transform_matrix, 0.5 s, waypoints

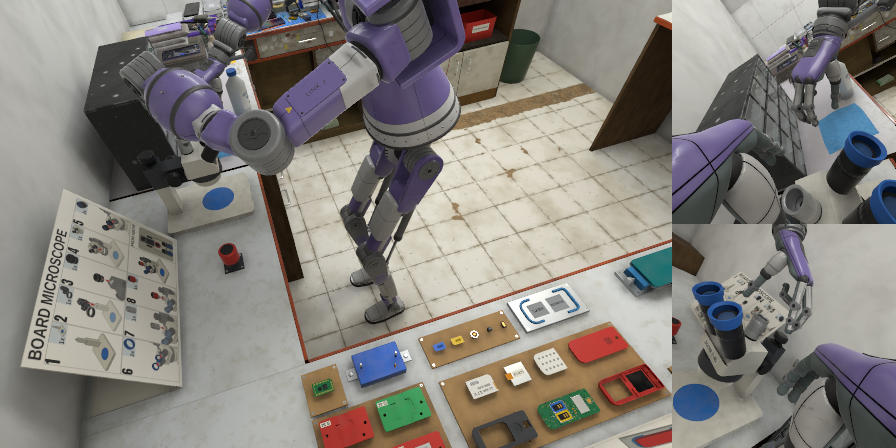R 439 -222 972, 28 19 -94, 77 54 34, 53, tips 15 13 125, 24 80 126, 6 81 125, -10 40 66. L 506 -59 1034, 0 0 -100, -25 97 0, 96, tips 15 12 123, 24 -106 124, 6 -103 125, -10 -40 66. Base. Camera 317 830 1584, -13 -63 -77, -95 29 -8
right matrix: -0.570 0.773 0.276 0.439 0.821 0.537 0.191 -0.222 -0.001 0.336 -0.942 0.972; gripper: 0.053; thumb: 0.015 0.013 0.125; index: 0.024 0.080 0.126; middle: 0.006 0.081 0.125; ring: -0.010 0.040 0.066
left matrix: -0.967 -0.254 0.004 0.506 -0.254 0.967 -0.003 -0.059 -0.003 -0.004 -1.000 1.034; gripper: 0.096; thumb: 0.015 0.012 0.123; index: 0.024 -0.106 0.124; middle: 0.006 -0.103 0.125; ring: -0.010 -0.040 0.066
base: 0.000 0.000 0.000

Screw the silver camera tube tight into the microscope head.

right matrix: -0.571 0.774 0.276 0.439 0.821 0.537 0.191 -0.221 0.000 0.336 -0.942 0.973; index: 0.024 0.081 0.126; middle: 0.007 0.081 0.125; ring: -0.010 0.040 0.065
left matrix: -0.719 -0.695 0.002 0.506 -0.695 0.719 0.001 -0.059 -0.002 -0.001 -1.000 1.032; gripper: 0.075; thumb: 0.015 -0.003 0.125; index: 0.024 -0.090 0.125; middle: 0.006 -0.088 0.125; ring: -0.010 -0.041 0.065
base: 0.000 0.000 -0.001
